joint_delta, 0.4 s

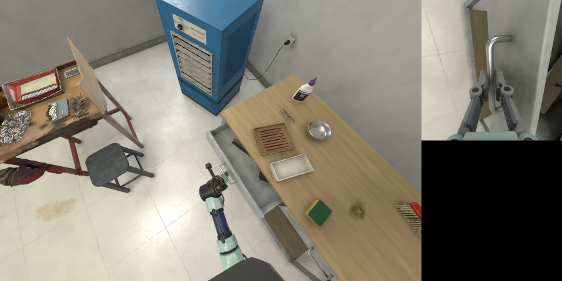R joints 6 -12 99 -29 -72 -9, 313 -138 51, 21 -49 -85, 8 -86 51, 9. Torso joints 260. Base. Camera 250 -22 868, 33 -15 -93, -43 -90 0

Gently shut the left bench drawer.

R664549450537577345491
